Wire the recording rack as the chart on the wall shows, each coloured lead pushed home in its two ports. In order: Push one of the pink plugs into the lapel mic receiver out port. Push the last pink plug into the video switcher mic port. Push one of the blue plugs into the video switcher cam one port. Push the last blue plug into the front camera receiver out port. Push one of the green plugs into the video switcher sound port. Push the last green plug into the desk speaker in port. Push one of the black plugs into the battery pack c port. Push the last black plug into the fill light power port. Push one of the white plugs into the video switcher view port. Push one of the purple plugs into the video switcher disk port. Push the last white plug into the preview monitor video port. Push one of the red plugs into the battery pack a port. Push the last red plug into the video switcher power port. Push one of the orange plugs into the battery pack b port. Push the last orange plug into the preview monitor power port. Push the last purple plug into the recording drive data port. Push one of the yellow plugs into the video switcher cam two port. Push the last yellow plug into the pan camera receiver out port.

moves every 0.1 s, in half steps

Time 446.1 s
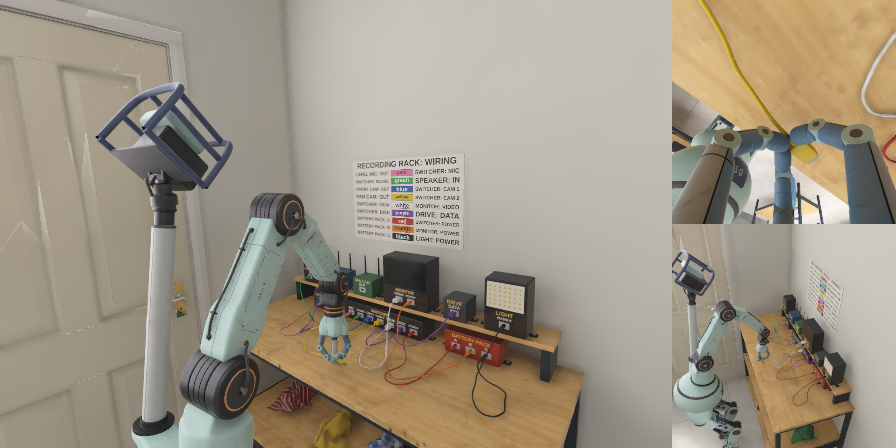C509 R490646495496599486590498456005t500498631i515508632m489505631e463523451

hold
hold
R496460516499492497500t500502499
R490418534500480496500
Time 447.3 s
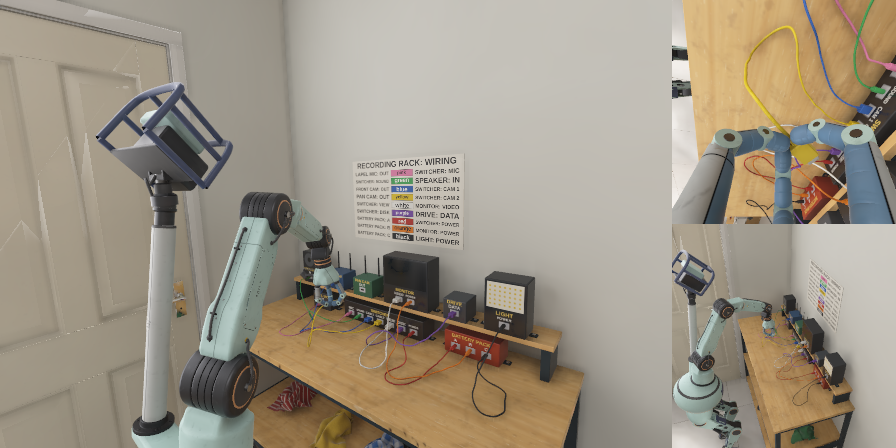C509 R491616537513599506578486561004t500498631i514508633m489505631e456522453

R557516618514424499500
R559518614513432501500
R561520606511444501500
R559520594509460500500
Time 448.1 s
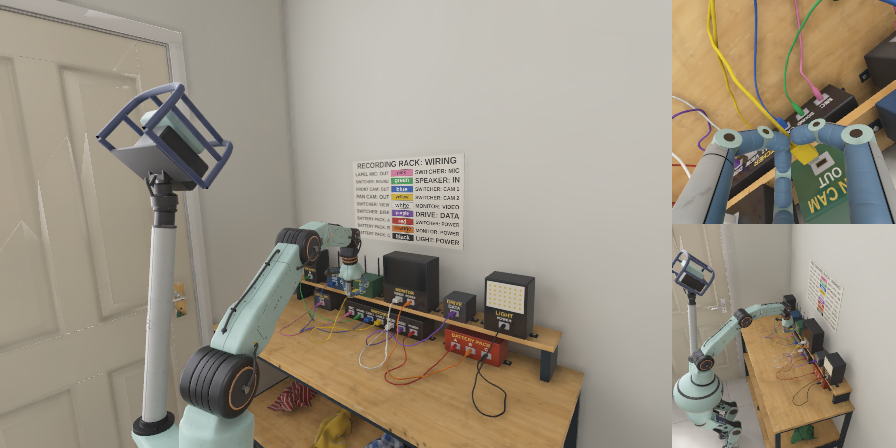C509 R510621570505598520537480591005t500498631i514508633m489505631e470549479

hold
hold
R507504508501500498500
R513508517
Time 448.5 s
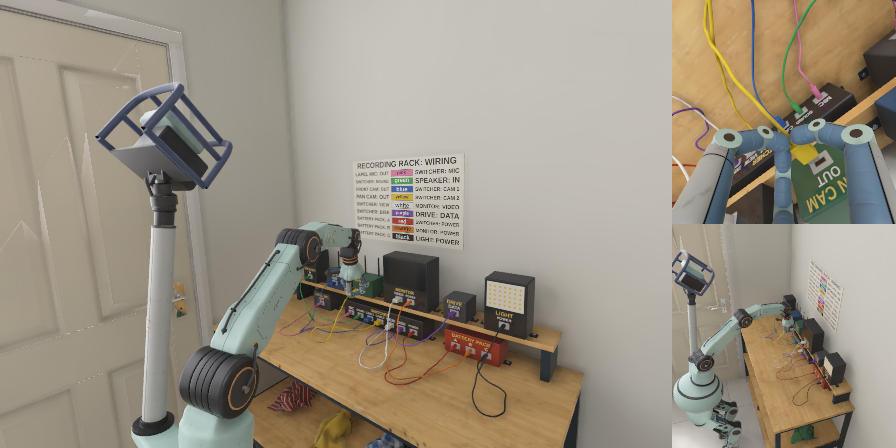C509 R511621571505598521537479590005t500498631i514508633m489505631e470550479

R514508520
R512506516503498499500
R505502507
hold
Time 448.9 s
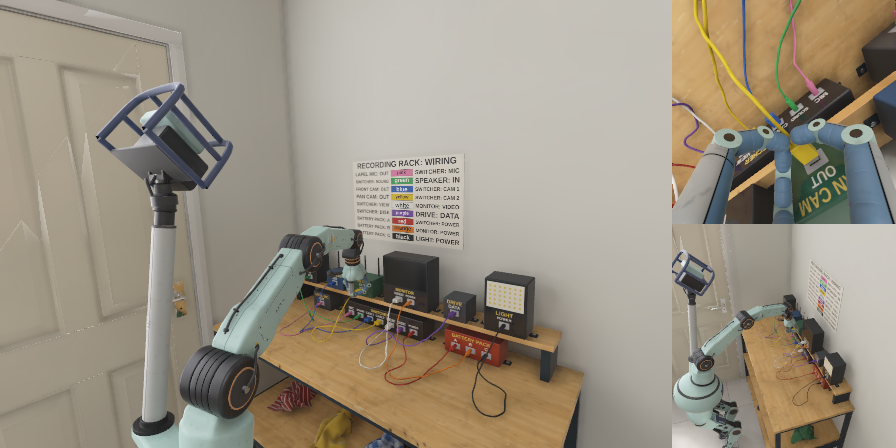C509 R513622573505597522536478591005t500498631i514508633m489505631e472554482

R500500500
hold
hold
R502502504498502499500
R504504505496502500500
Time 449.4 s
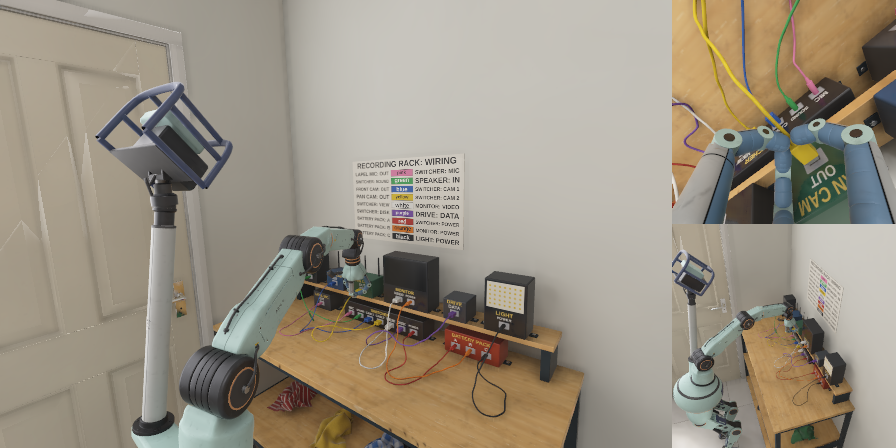C509 R513623574506598521537479590005t500498631i514508633m489505631e472555482

R504506505
R507504504
R507502504
R504500505
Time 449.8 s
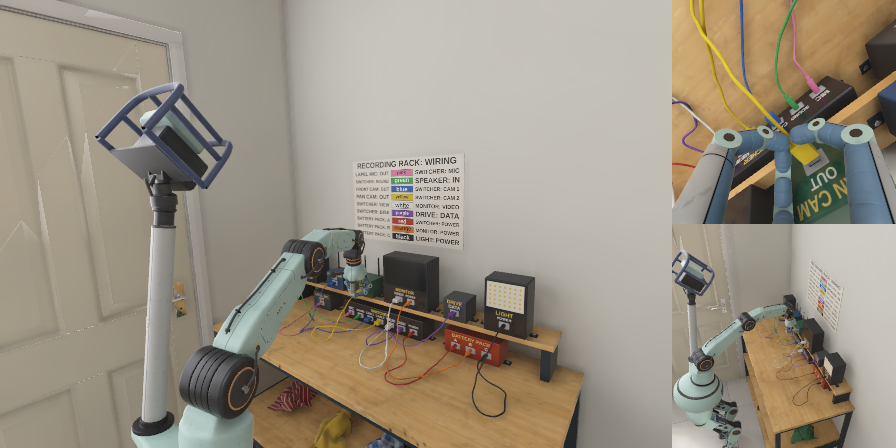C509 R514623574506598520537480591005t500498631i515507633m489505631e473559484

R504500505t500503498i493497496m504499498
R504498505501500498500m505499498
R504496505506500494500t500504497i492497495m506499497
R502494504510500490500t500505497i491497495m506499497
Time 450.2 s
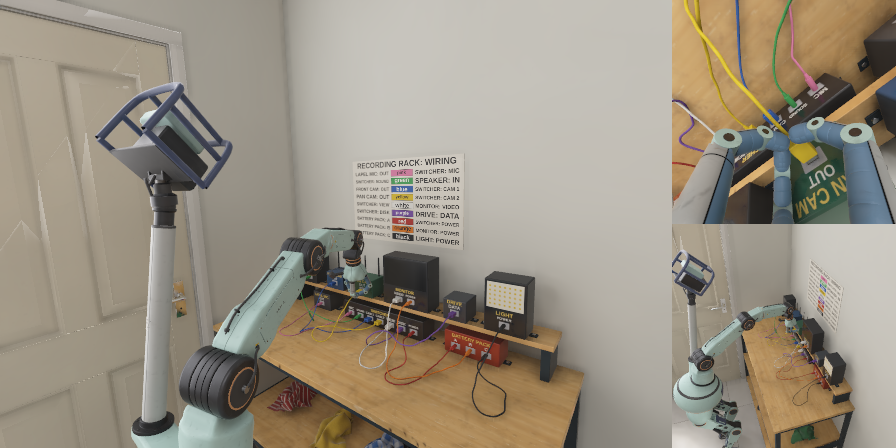C509 R515623575509597523537476590004t500498631i515505632m490504631e472557483

R501492503514500487500i490497495m507498496
R502492504515500486500t500506496i489497494m508498495
R504492505514500487500i488496493
R506492506513500489500t500507495i487496492m509498494
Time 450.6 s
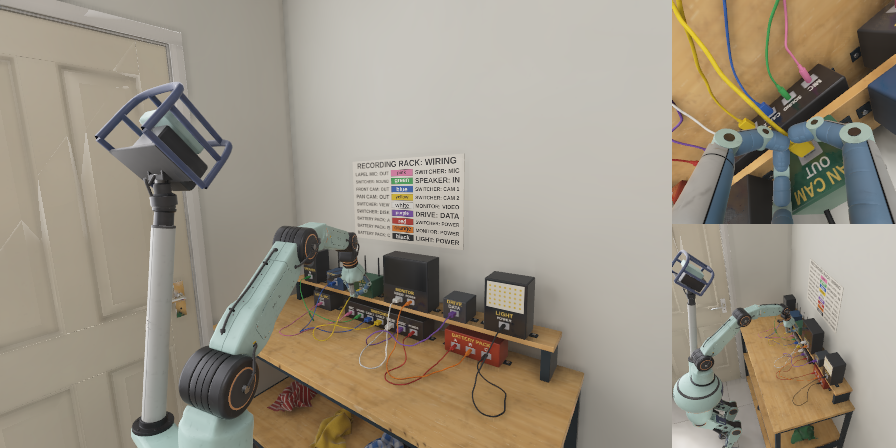C509 R515622575518593532534464587003t500498632i515504632m490503631e469548478

Rt500508495i486496492m510498494
Rt500509494i486496491m510498493
Ri485496491m511497493
Rt500510493i484495490m512497492
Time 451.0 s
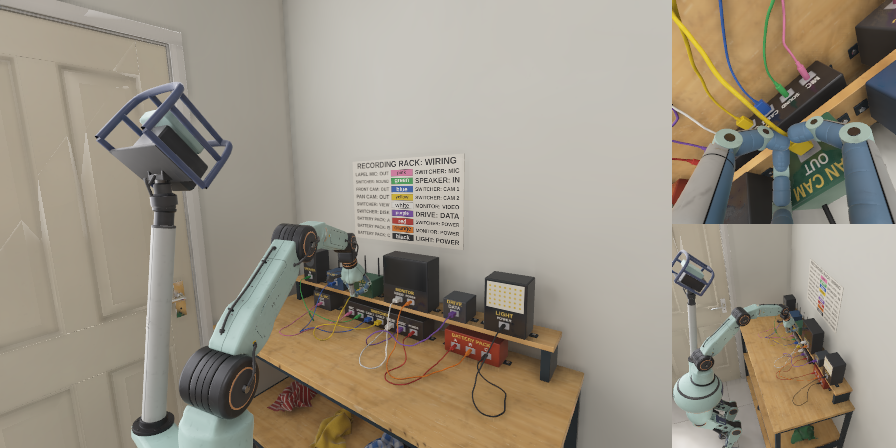C509 R515622575519592534533461586003t500498632i515504632m490502631e469546477

hold
R505496507t500511492i483495489m513496491
R506496510t500511491i482494488m514495490
R509498512
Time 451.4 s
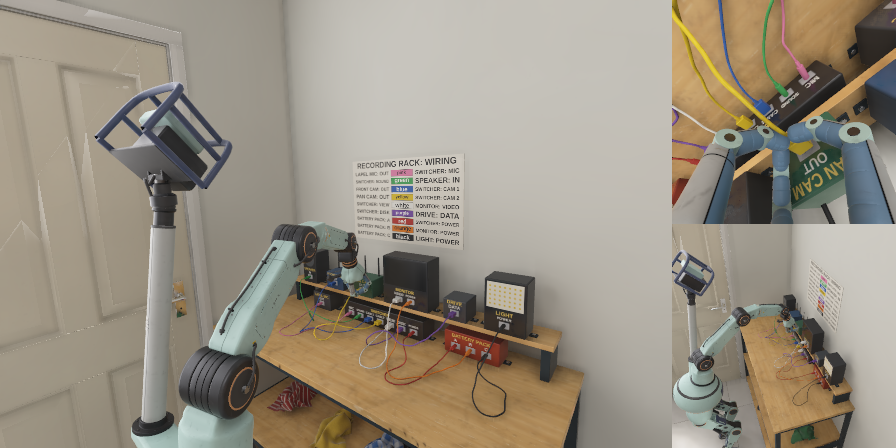C509 R515621576519592534533462586003t500498632i515504632m490502631e469546477

R513498514t500512490i481494487m515495489
R513498517t500513490i480494486m516495488
R512500516
hold
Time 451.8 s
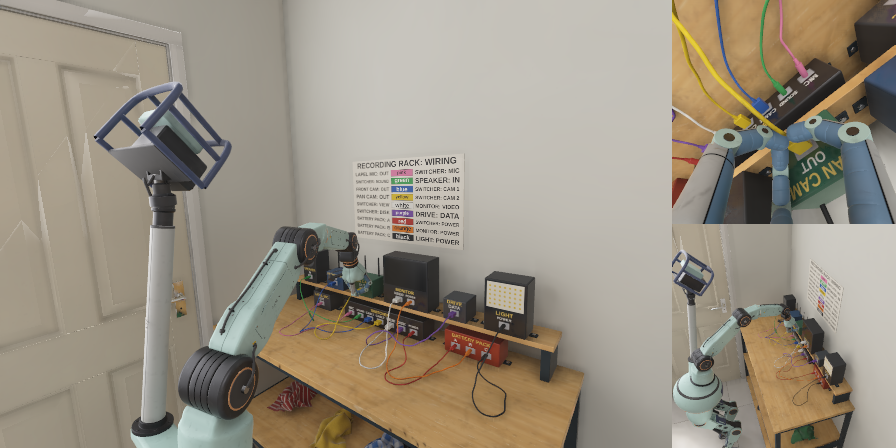C509 R516621577519592533533462586003t500497632i515503632m490501631e469548478

hold
R505498507i481493486m515495488
R500498500t500506493i487496490m509498492
R498498499t500490499i498502497m497505499
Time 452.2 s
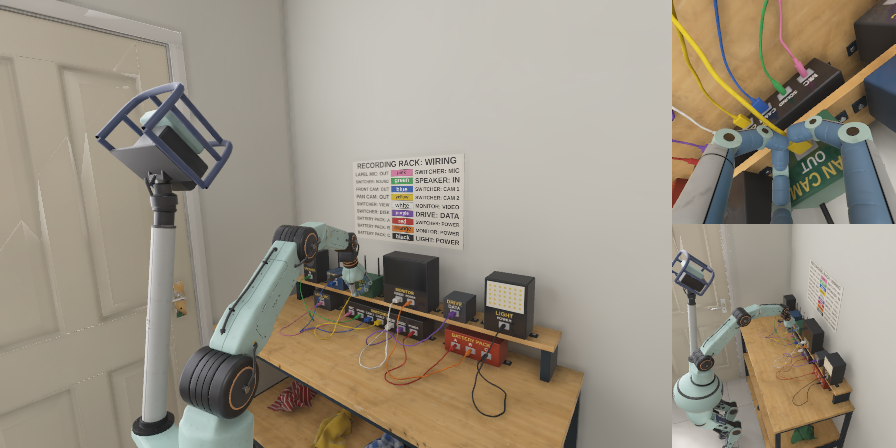C509 R516621577519592534533461586003t500497632i515503632m490501631e469547478

R497498498t500482501i506507500m489510501
R498496496t500479502i508508501m487511503
R498496496t500484501i507509501m488511503
R496492495t500493500i503504501m492508502
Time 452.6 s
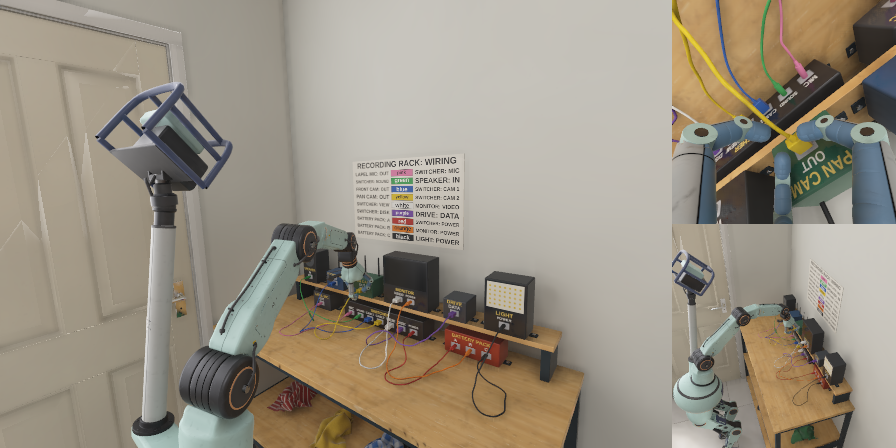C509 R515621576520592534533461586034t500475633i522512632m478511632e468546477

R495484493
R490476490t500501500m497504501
R479468488m501500500
R464458486m503498500
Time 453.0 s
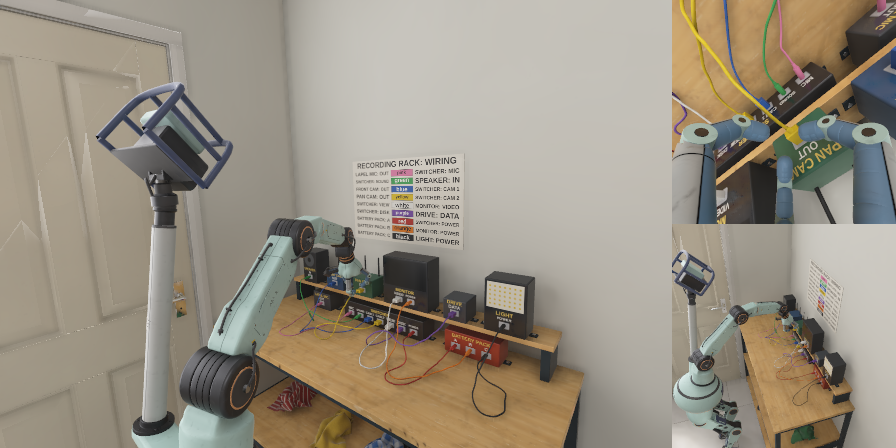C509 R512615574520592534533461586037t500475633i522513633m475515633e467542474

R451454486500500500500m503497500
R449456489
R456466493
R474482497
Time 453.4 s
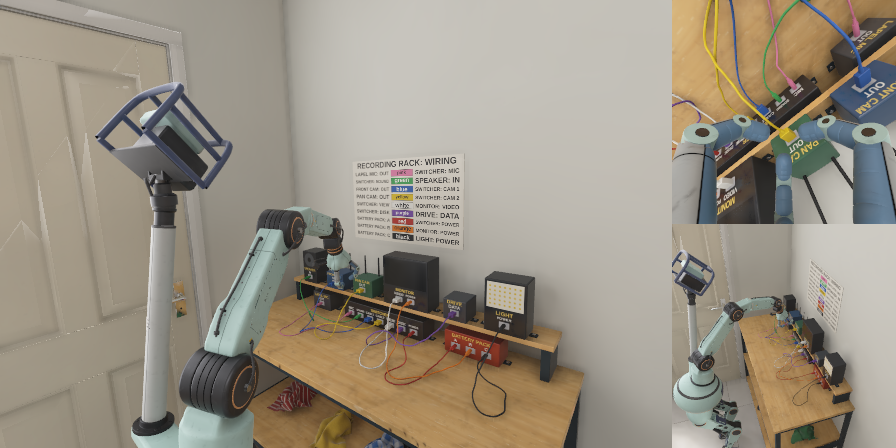C509 R502606572520592535533460586034t500475633i522513633m478513633e461535469

hold
hold
hold
R477500475
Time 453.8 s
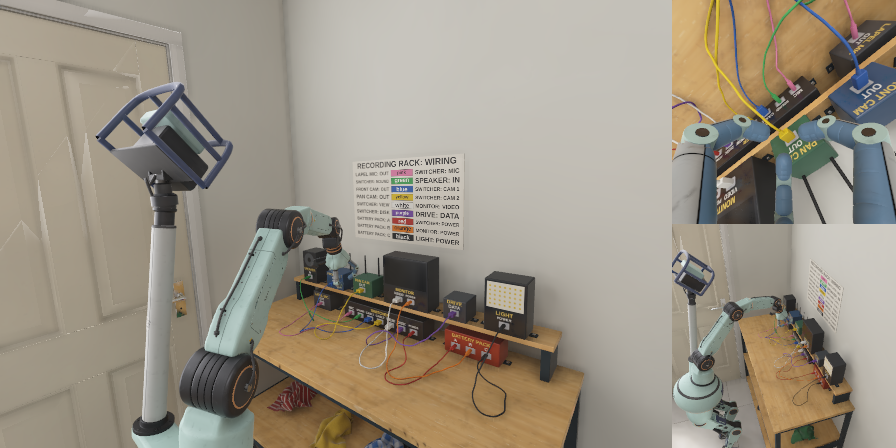C509 R501606571520592534533461586034t500475633i522513633m478513633e461534469

R455498449
R441492434
R437490429
R439486433
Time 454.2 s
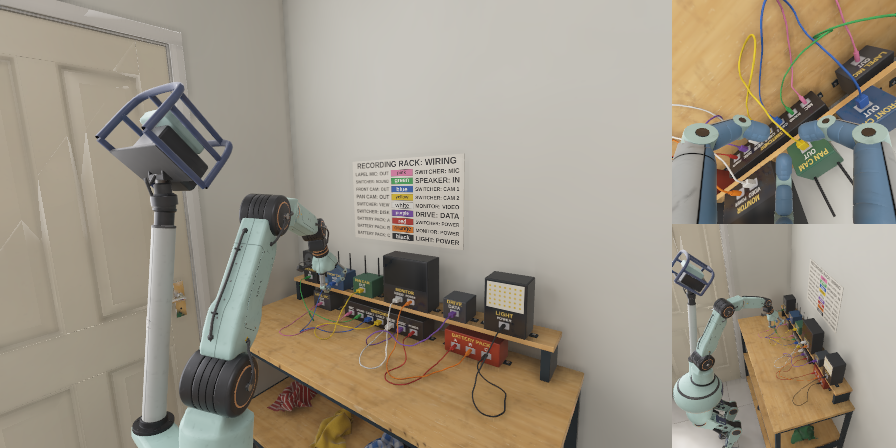C509 R488604557520591535533460585034t500475633i522513633m478513633e455523456

R445484439
R456484452
R468486463
R485492482
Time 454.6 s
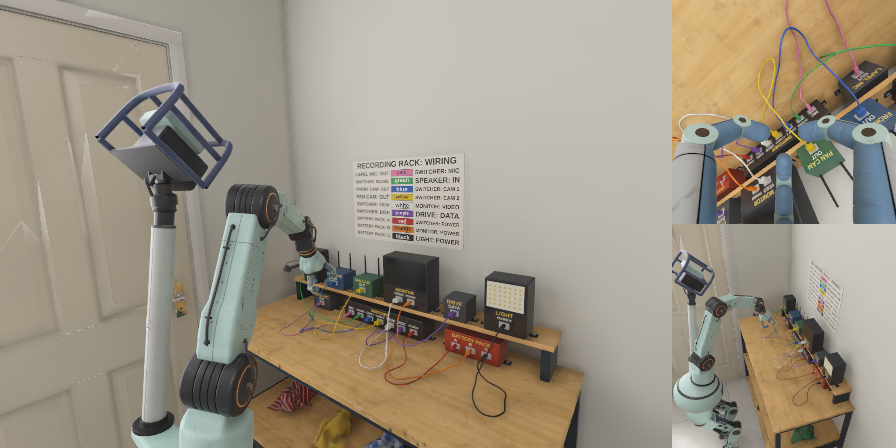C509 R479601547520591535533460586034t500475633i522513633m478513633e450517445

R496498495
hold
hold
hold
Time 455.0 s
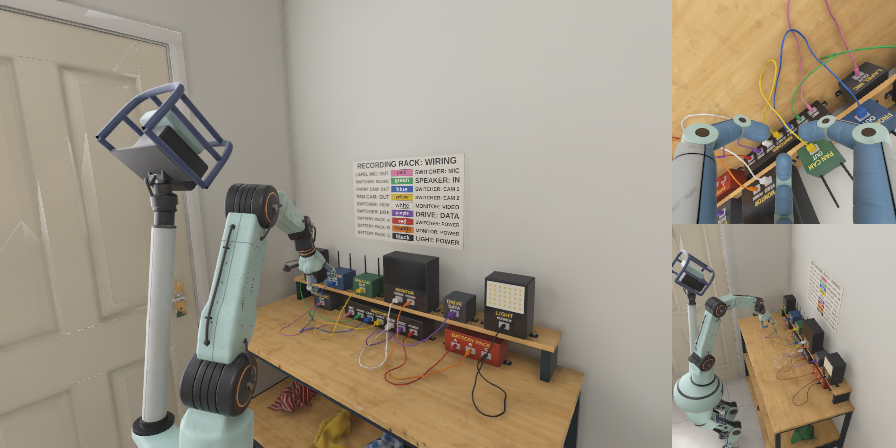C509 R479601547520592535533461586034t500475633i522513633m478513633e450517444

hold
hold
hold
hold
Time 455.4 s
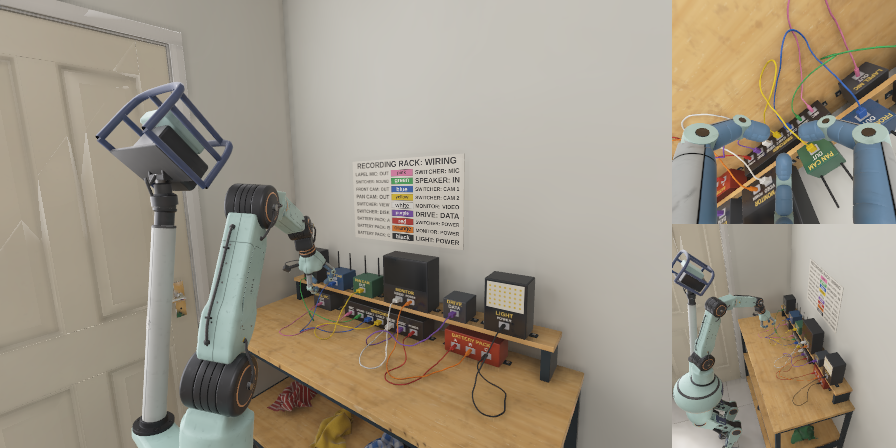C509 R479601547520592534533461586034t500475633i522513633m478513633e450517444

hold
hold
hold
hold
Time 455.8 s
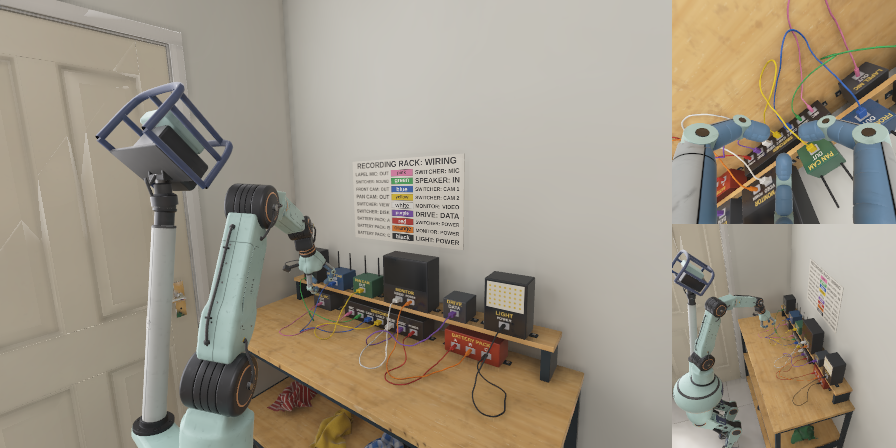C509 R479601547520592535533461586034t500475633i522513633m478513633e450517444

done
